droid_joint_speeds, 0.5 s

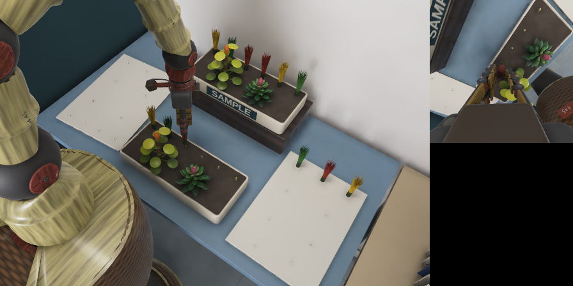R joints -2 7 53 98 -1 21 55, 464 16 173, 0 -1 -100, -79 -61 1, 27. Torso joints 377. Base. Camera -54 -436 1053, 48 32 -82, 58 -81 3

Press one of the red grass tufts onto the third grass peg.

[0.00, 0.08, 0.04, -0.05, 0.00, -0.07, 0.00, 1.00, 0.000, 0.000, 0.000, 0.000]
